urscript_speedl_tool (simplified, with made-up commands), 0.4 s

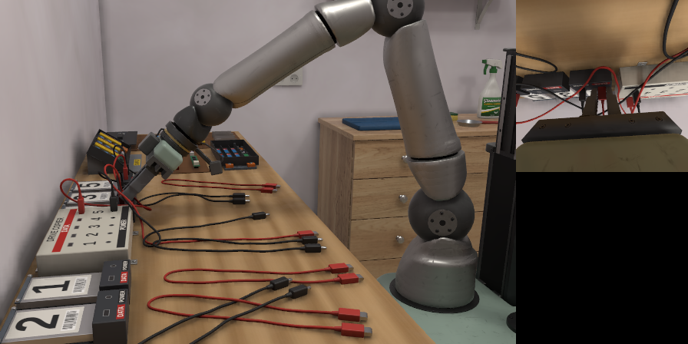R -238 284 938, -69 71 -14, 19 0 -98, 15. Camera 335, 0 25 97, 100 0 0

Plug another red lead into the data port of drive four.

speedl(in_tool([0.001, 0.001, -0.001, 0.00, 0.00, 0.00]), a=5)
rq_move(186)
